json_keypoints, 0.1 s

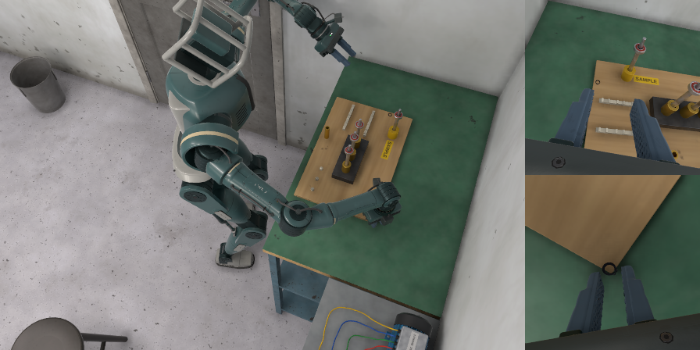R 571 -309 25, 0 1 -100, 92 39 0, 20. L 487 200 265, 72 -36 -59, -45 -89 -1, 39. Base. Camera 291 -1004 1601, -6 49 -87, 100 2 -6
{"right": {"points": [571.8, -310.0, 145.2, 552.7, -317.1, 25.2, 589.9, -301.2, 25.2]}, "left": {"points": [400.2, 243.6, 335.7, 473.9, 174.0, 264.9, 500.3, 226.8, 265.2]}, "base": [0.0, 0.0, 0.000]}

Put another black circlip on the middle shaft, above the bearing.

{"right": {"points": [571.4, -309.8, 141.1, 552.5, -317.0, 21.1, 589.7, -301.1, 21.1]}, "left": {"points": [400.2, 243.6, 335.6, 473.8, 174.0, 264.8, 500.3, 226.8, 265.1]}}
